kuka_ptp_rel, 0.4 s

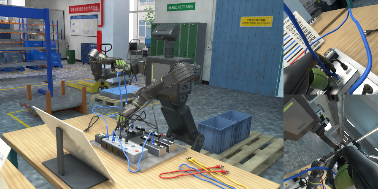R joints 70 41 -44 101 138 -77 -61, 371 -56 381, -11 60 -79, -46 68 58, 0, tips 18 34 107, 20 50 108, 7 45 63, -10 43 56, -22 42 51. L joints 100 27 -125 121 32 -54 106, 440 33 95, 4 -11 -99, -95 30 -7, 5, tips 15 -35 125, 24 -58 126, 6 -53 123, -10 -40 65, -22 -39 59. Torso joints 454. Base. Camera 1359 1123 612, -68 -70 -23, -72 69 3

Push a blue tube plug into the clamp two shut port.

R: PTP_REL {A1 -0.01, A2 0.01, A3 0.00, A4 0.07, A5 -0.01, A6 0.04, A7 0.03}
L: PTP_REL {A1 0.02, A2 0.03, A3 0.01, A4 0.06, A5 -0.02, A6 -0.03, A7 0.02}
L: GRIP(25.6)
L: SET_thumb({thumb_x 0.5, thumb_y 1.7, thumb_z 0.0})
L: SET_index({index_x -0.4, index_y -4.3, index_z -0.6})
L: SET_middle({middle_x -0.3, middle_y -7.6, middle_z -0.1})
